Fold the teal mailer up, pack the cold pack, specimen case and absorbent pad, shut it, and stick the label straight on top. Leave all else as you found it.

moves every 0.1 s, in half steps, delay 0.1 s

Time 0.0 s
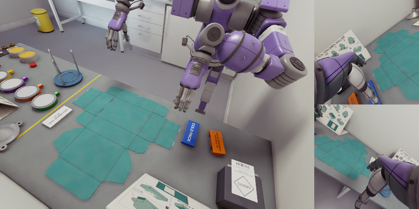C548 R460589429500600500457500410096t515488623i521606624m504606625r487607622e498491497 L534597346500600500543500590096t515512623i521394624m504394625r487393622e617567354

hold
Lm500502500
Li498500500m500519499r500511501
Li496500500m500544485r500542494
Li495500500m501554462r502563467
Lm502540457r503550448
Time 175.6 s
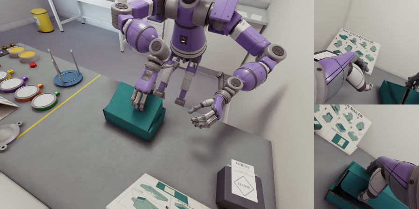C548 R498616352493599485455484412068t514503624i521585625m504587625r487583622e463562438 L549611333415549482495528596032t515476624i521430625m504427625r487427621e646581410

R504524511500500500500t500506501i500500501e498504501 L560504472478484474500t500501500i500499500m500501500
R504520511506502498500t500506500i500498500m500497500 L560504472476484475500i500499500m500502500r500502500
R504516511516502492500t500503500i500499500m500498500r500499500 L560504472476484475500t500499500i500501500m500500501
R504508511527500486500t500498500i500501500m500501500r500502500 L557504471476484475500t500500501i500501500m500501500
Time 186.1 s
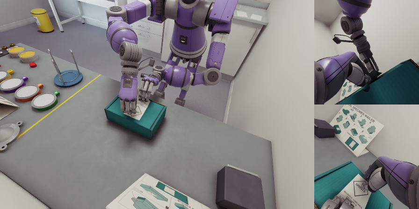C548 R486620344507599492490493401011t515534624i521560625m504560625r487560622e457568442 L492620363476545414513589544000t516460623i520450625m504451624r488455620e583619411

R500522500 Lm501509495
Lt503472487i499517491m501507496r501503499
Lt501490497i500506498m500503499r500501500
Lt500500499i500499500m498500500r500499500
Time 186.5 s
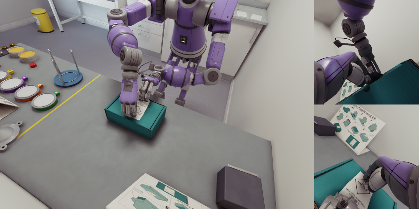C548 R486622344507599492491493401010t515535624i521560625m504560625r487560622e457569442 L492620363476545414513589543000t516461624i521451625m506450624r488454621e583619410

Lt500501500i500498500m499499500
Lt500501500i500497500m500498500r500498500
Rm500500501 Lt500501500i500497500m499497500r500497500
Lt500505499i500492500m499493500r500492500
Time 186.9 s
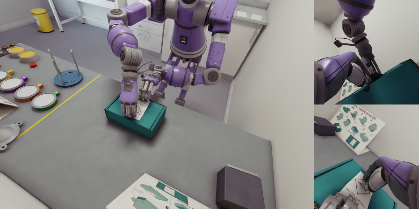C548 R486622344507599492490493401010t515535624i521560625m504560625r487560622e457569442 L492620363476545414513589543000t516463624i521448625m505448624r488452621e583619411

Lt500510500i500489501m499489501r500487500
Rt500499501 Lt499511500i500490501m500490501
R501510502 Lt499509500r500490501
Lt499508500
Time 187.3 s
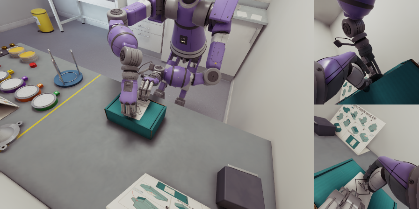C548 R486622344507599492491492401010t515535624i521560625m504559625r487560622e457569442 L492620363476545414512589543018t516470623i521437625m504437625r488439621e583619410

Lt499508501m500499500
Rt501498500m499501500 Lt499508501
Lt499508502
hold
L502502506t499508502
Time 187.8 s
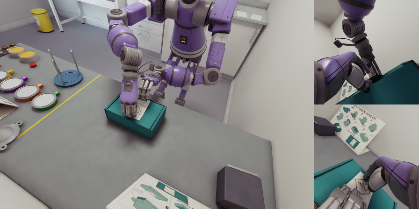C548 R486622344507599492491492401010t515535624i521560625m503560625r487560622e457569442 L492620363476545414512589543020t515471624i521436625m504436625r488436621e583619410

Rt501497501 L504500511
Rm500501501 L510500522
L513502531t498507501
R498512501500500500500m501500500 L516502537
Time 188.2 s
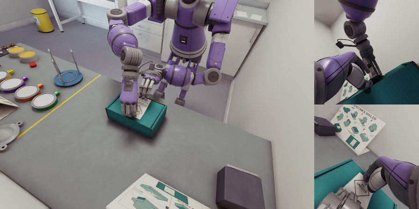C548 R487622345507599492491493401016t516529625i521560625m503561626r487560622e457569442 L494619366476545414512589543023t516474625i521436625m504436625r488436621e585620411

R497510499t499503500 L522498537504500499500t498507500i500499500m500499500r500498500
R496502506t498506499 L550480539511504496500e550500497
R498494513t498506499 L581462530521506492500i500498500m500498500r500498500e582486485
R500494534t498505499 L599448515526508490500t500499500e596472478
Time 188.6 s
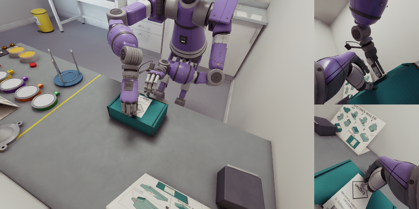C548 R486622346507599492491493401013t516532625i521560625m504560626r487560622e457568443 L501617373475550417515587547029t514480625i521435625m504435625r488434621e589621412

R506498553t499502500 L599444498526508490500t501495499i500498500m500498500r500498500e599460475
R503512544t500499500 L594446472526508489500t501494499e599444468
R502518516t500497500i500502500m500502500r500502500 L590446448526508489500t501497500i500498500m500498500r500498500e600426466
R500516500t500496500m500503500r500503500 L591446433526510489500t500499500e604410471
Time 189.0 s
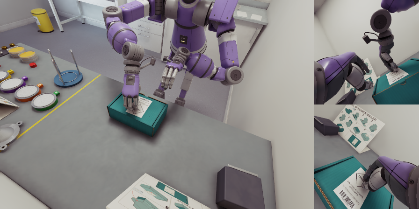C548 R487622353507599491490492401011t515535624i521561625m504560625r487560622e450568448 L523605370475568431525573563027t515475624i521433625m504433625r487432621e615608405

Rm500502500r500502500 L586450432526510490500t500501500i500498500m500498500r500498500e602404482
R500512500502500499500t501492500i500504500m500505500r500505500 L587448430528508490500r500499500e602394493
Rt501493500i500502500m500504500r500502500 L579452437526508490500e587400505
Rt501487501i500506500m500509501r500506500 L551468460
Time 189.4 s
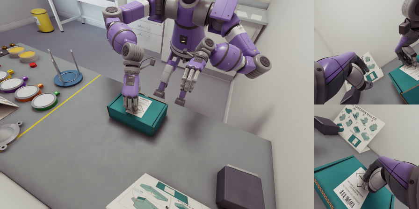C548 R487622353507599492490492401016t515533623i521564625m504563624r487565622e450568448 L540595357476581446534559573030t515476624i521431626m504431625r487430621e635588403

Ri500503500m499507501r500503500 L522488484506502500500
R500510500502500499500t501483501i500507500m499512501r500507500 L501500497
Rt500486501i500503500m500508501r500503500
Rt500481501i500507500m500512500r500506500
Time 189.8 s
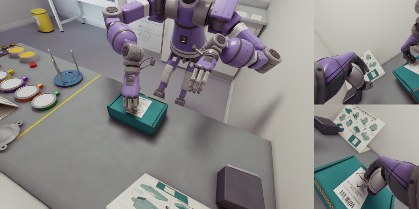C548 R487622353508599492490493401033t516524623i521570625m504573625r487571622e451568448 L543593355476582449535557574030t515476624i521431626m504431625r487430621e638585404

Ri500504500m500508500
R501510502503500501500t500482500i500507500m500510500r500507500
Rt500484500i500504500m500501500r500504500
Rt500482500i500506500m500500501r500506500
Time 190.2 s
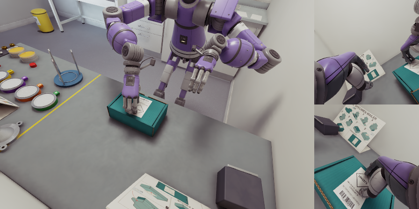C548 R487622353507600493491494401053t515512623i521577625m504583625r487578622e451568447 L543593355476582449535557574030t515476624i521431626m504431625r487430621e637585404

Rt500483499i500507500m500501500r500507500
Rt500486499m500503500
R498512501502500499500t500489499i500506500m500506500r500506500
R498510501t500494500m500507501
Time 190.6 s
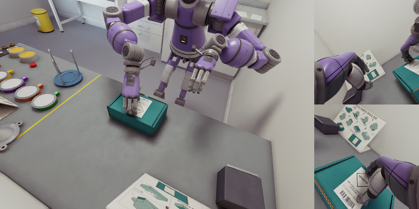C548 R487622353507600493491494401072t515496623i521585626m504583624r487585622e451568447 L543593355476582449535557574030t515476624i521431626m504431625r487430621e637585404

Rt500495500i500506500m500511501r500506500
Rt500505501m500512501
Ri500506500m500515501r500506500
Rt500507501m500512500
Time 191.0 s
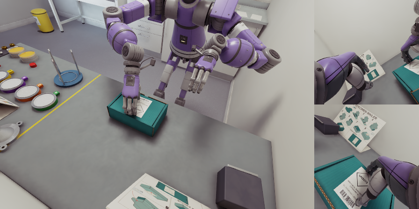C548 R487622353507600493490494401082t515494623i521590626m504590625r487591622e451568448 L543593355476582449535557574030t515476624i521431626m504431625r487430621e637585404

Rt500504501i500505500m500512500r500505500
R499508498502500499500m501509500
R499508498t499502502i500504500r500504500
R499508498t500500501i500504500m500498500r500504500
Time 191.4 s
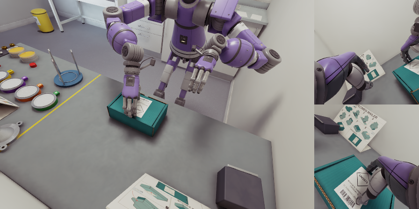C548 R487622353508600495490496401091t515495624i521597626m505605625r487597622e451568447 L543593355476582449535557574030t515476624i521431626m504431625r487430621e637585404

R499508498500500500500m499496500
Rm499496500
R497502503i500499500m500497500
R485472512498498501500t500505501i500497500e483480512
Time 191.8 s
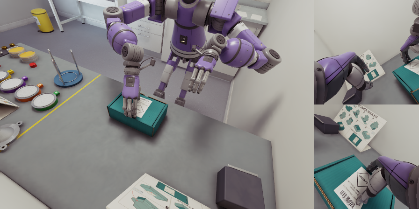C548 R487622353508600495490496401090t515495625i521599626m504602625r487600622e451568447 L543593355476582449535557574030t515476624i521431626m504431625r487430621e637585404

R470438524t500509502i500495501m500496501r500495499e468462529
R451426541497494503500t500509501i500496501r500499499
R438438557498492505500t500507501i500496501m500497501
R430450564498490505500t500494499i500502500m500500499r500501500
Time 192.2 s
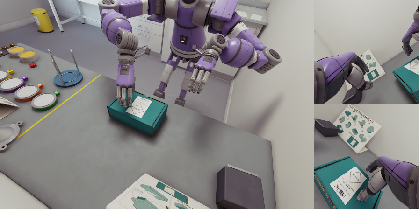C548 R478610361505600494494494400076t515505626i521594627m504597626r487598621e443561456 L543593355476582449535557574030t515476624i521431626m504431625r487430621e637585404

R430450564498490505500t500503500i500497500m500497500
R428448566498490505500t500493498i500503499m500500499e454472583
R430448566498490505500t500502500i500501500m500498500r500499500
R428448565497490503500t500515500i500493501m500494500
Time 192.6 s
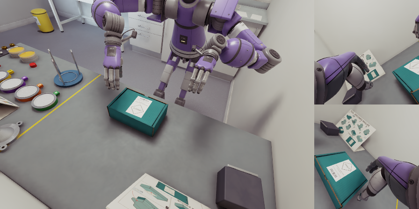C548 R463599374502600491501491400080t515501625i521596626m504596625r487598621e433556473 L543593355476582449535557574030t515476624i521431626m504431625r487430621e638585404

R435456560497492503500t500499500i500501500m500499500
R457470539t500508500i500496500m500497500
R484488514501498502500t500488498i500505498m500504500
Rm500503500
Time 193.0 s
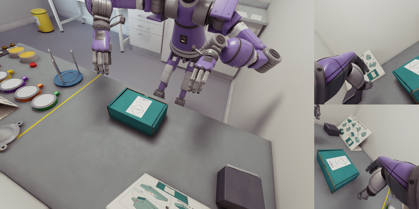C548 R454593383501599489505489401070t515507626i521592626m504593625r487597621e429555483 L543593355476582449535557574030t515476624i521431626m504431625r487430621e638585404

hold
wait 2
L501500502
hold
hold
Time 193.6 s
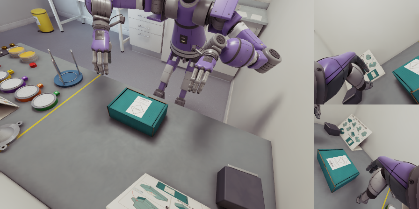C548 R454593383500600490506490401083t515498624i521596625m504596625r487597621e429555483 L543593355476582449535557574030t515476624i521431626m504431625r487430621e638585404

hold
R523510492502486499500t500504500i500498500m500499500r500497500
R544520482502474499500t500513501i500492501m500496500r500494500
R556524478503468501500t500504500i500495500m500495500
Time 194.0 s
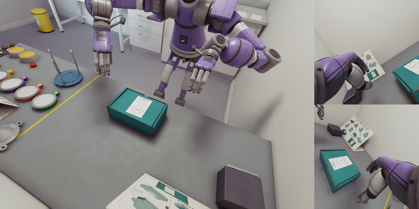C548 R458595381502600491514491401076t515503625i521593625m504595625r487594621e430556480 L543593355476582449535557574030t515476624i521431626m504431625r487430621e638585404

R558524477503466501500t500508500i500495500m500497500r500494500
R554522478504468499500t501520499i500488500m500493500e515506460
R556524478504468499500t500502500i500497500m500496500r500495500
R555524476502466499500t500496500i500499500m500495500
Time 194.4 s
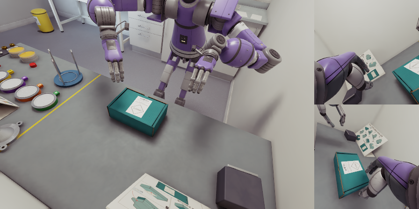C548 R470600377503600494537493407053t515517625i521583626m504588625r487588621e433558471 L543593355476582449535557575030t515476624i521431626m504431625r487430621e638585404

R555524476502466499500t499494500i500499500r500497500
R554524478503468501500i500499500m499500500r500496500
R556524478503468501500t500510499i500495500m500499500r500495500
R556524478504468499500t500501500i500498500m500498500r500498500
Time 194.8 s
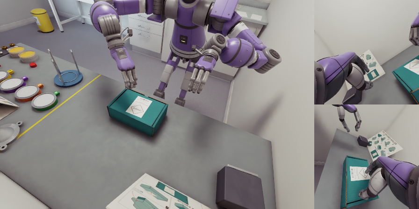C548 R481605372504600497558495418056t515513625i521582626m504586625r487583621e439562461 L543593355476582449535557574030t515476624i521431626m504431625r487430621e638585404

R556524478504466499500t500504500i500495500m500495500r500495500
R554526478503466501500i500496500m500495500e539512450
R548530480503468501500t500504500i500495500m500495500r500495500
R535540485503468501500t500504500i500496500m500495500r500496500
